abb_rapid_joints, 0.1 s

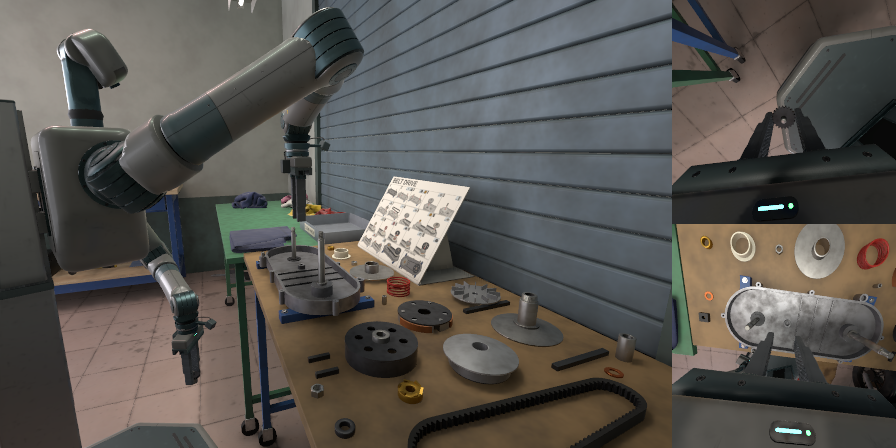R joints 132 40 -124 122 -65 71 -88, 498 -194 1004, 0 0 -100, -39 -92 0, 38. L joints 31 29 -100 113 26 -81 51, 258 93 459, 0 -1 -100, -71 -71 0, 40. Torso joints 624. Base. Camera -85 -962 1188, 67 71 -21, 73 -69 -1
T_ROB_R: MoveAbsJ [132.2,39.7,-123.6,121.8,-64.6,70.9,-88.3], vmax, fine, tool0;
T_ROB_R: g_MoveTo 38.0;
T_ROB_L: MoveAbsJ [31.2,28.8,-100.2,113.4,25.6,-80.9,50.6], vmax, fine, tool0;
T_ROB_L: g_MoveTo 39.8;
Set_torso [623.9];
Set_base [0.0,0.0,0.0];

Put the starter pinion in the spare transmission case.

T_ROB_R: MoveAbsJ [132.2,39.7,-123.6,121.9,-64.6,70.9,-88.3], vmax, fine, tool0;
T_ROB_L: MoveAbsJ [35.0,36.1,-99.0,123.4,29.2,-84.1,49.9], vmax, fine, tool0;
T_ROB_L: g_MoveTo 0.9;
